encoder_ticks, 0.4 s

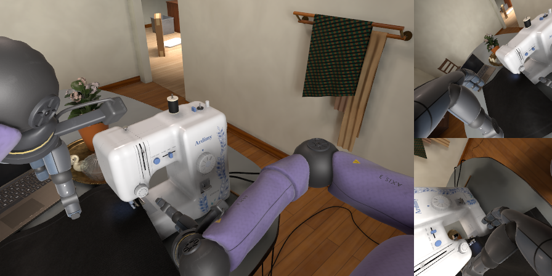R joints 102 6 -94 105 35 -110 -101, 583 -27 188, 100 -1 0, 0 -41 -91, 83, tips 17 -11 104, 26 92 107, 7 92 107. L joints 131 33 -78 96 83 -98 62, 559 146 385, 0 0 -100, -100 0 0, 83, tips 17 11 104, 26 -92 107, 7 -92 107. Torso joints 204. Camera 204 178 643, 66 -52 -54, -64 -77 -3
3204,2118,975,3244,2443,799,902,83,17,-11,104,26,92,107,7,92,107,3537,2422,1161,3139,2991,936,2750,83,17,11,104,26,-92,107,7,-92,107,204

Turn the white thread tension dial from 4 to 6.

done
